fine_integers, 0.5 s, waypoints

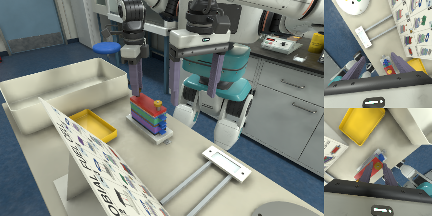R 443 -129 144, 0 0 -100, -91 -41 0, 37. L 501 117 227, 0 0 -100, 83 -55 0, 99. Base. Camera 930 305 499, -69 -46 -56, -56 83 1
44259,-12900,14408,-26337,17075,20,3719,50125,11715,22670,27677,14838,-45,9900,0,0,0

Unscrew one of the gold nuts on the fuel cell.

44248,-12878,14381,-21767,22586,5,1319,50126,11375,21932,29915,9584,12,9132,-7,3,0
